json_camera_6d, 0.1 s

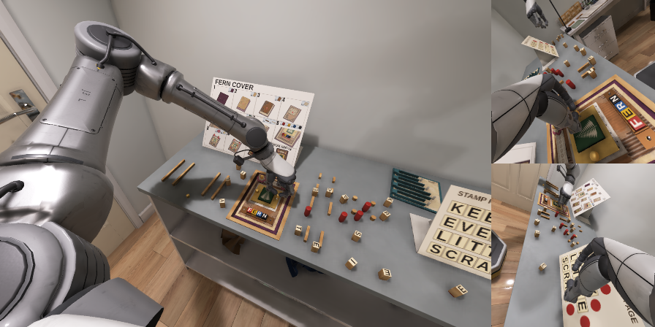R 569 199 358, 0 75 66, -57 -54 62, 9, tips 17 33 122, 18 69 124, 7 47 80, -11 43 71. L 106 100 642, 1 75 66, -90 -27 33, 0, tips 18 -41 123, 19 -62 124, 7 -48 68, -11 -46 60. Base. Head 26 41. Camera 540, 0 -75 -66
{"right": {"position": [0.569, 0.199, 0.358], "rotation": [-0.824, 0.377, -0.423, -0.566, -0.545, 0.619], "gripper": 0.009, "thumb": [0.017, 0.033, 0.122], "index": [0.018, 0.069, 0.124], "middle": [0.007, 0.047, 0.080], "ring": [-0.011, 0.043, 0.071]}, "left": {"position": [0.106, 0.100, 0.642], "rotation": [-0.428, 0.603, -0.673, -0.903, -0.275, 0.329], "gripper": 0.000, "thumb": [0.018, -0.041, 0.123], "index": [0.019, -0.062, 0.124], "middle": [0.007, -0.048, 0.068], "ring": [-0.011, -0.046, 0.060]}, "base": [0.000, 0.000, 0.000], "head": [0.446, 0.722]}

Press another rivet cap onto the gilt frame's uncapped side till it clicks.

{"right": {"position": [0.570, 0.199, 0.358], "rotation": [-0.824, 0.377, -0.422, -0.566, -0.544, 0.619], "gripper": 0.009, "thumb": [0.017, 0.033, 0.123], "index": [0.018, 0.069, 0.124], "middle": [0.007, 0.047, 0.080], "ring": [-0.011, 0.044, 0.070]}, "left": {"position": [0.106, 0.100, 0.643], "rotation": [-0.429, 0.603, -0.673, -0.903, -0.274, 0.330], "gripper": 0.000, "thumb": [0.019, -0.047, 0.120], "index": [0.020, -0.056, 0.122], "middle": [0.007, -0.048, 0.070], "ring": [-0.011, -0.046, 0.063]}, "base": [0.000, 0.000, 0.000], "head": [0.445, 0.722]}
